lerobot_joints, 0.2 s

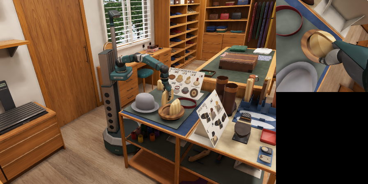R joints 37 65 38 73 -7, 591 -393 983, -47 27 -84, 72 -43 -54, 53, tips 14 52 121, 23 119 118, 4 122 122. Torso joints 674. Base. Camera 764 -1877 1698, -24 87 -42, 97 24 -6
{"j1.pos": 37.5, "j2.pos": 65.5, "j3.pos": 37.6, "j4.pos": 72.7, "j5.pos": -6.8, "grip.pos": 55, "thumb_x.pos": 14.5, "thumb_y.pos": 52.4, "thumb_z.pos": 121.0, "index_x.pos": 22.8, "index_y.pos": 118.8, "index_z.pos": 118.1, "middle_x.pos": 4.2, "middle_y.pos": 122.3, "middle_z.pos": 122.1, "t1.pos": 673.5, "forward.pos": 0.0, "left.pos": 0.0, "turn_left.pos": 0.0}

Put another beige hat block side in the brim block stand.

{"j1.pos": 37.1, "j2.pos": 66.6, "j3.pos": 41.1, "j4.pos": 67.7, "j5.pos": -10.0, "grip.pos": 40, "thumb_x.pos": 16.4, "thumb_y.pos": 73.4, "thumb_z.pos": 108.6, "index_x.pos": 23.0, "index_y.pos": 112.9, "index_z.pos": 121.0, "middle_x.pos": 4.4, "middle_y.pos": 109.8, "middle_z.pos": 126.3, "t1.pos": 673.7, "forward.pos": 0.0, "left.pos": 0.0, "turn_left.pos": 0.0}
